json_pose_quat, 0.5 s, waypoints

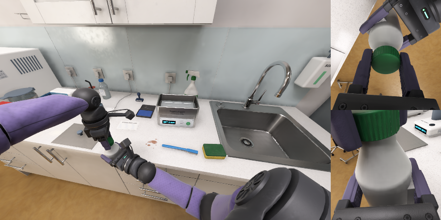R 436 -20 101, 89 45 0, 45 -89 0, 53. L 423 -26 169, 0 0 -100, -95 33 0, 34. Camera 101 -51 501, 65 -46 -60, -58 -82 0
{"right": {"position": [0.436, -0.020, 0.101], "rotation": [0.165, -0.687, -0.165, -0.688], "gripper": 0.053}, "left": {"position": [0.423, -0.026, 0.169], "rotation": [0.003, 0.581, -0.814, 0.000], "gripper": 0.034}}

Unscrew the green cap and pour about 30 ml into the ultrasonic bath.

{"right": {"position": [0.435, -0.019, 0.102], "rotation": [0.161, -0.689, -0.163, -0.688], "gripper": 0.048}, "left": {"position": [0.423, -0.026, 0.175], "rotation": [0.001, 0.796, -0.605, 0.000], "gripper": 0.027}}
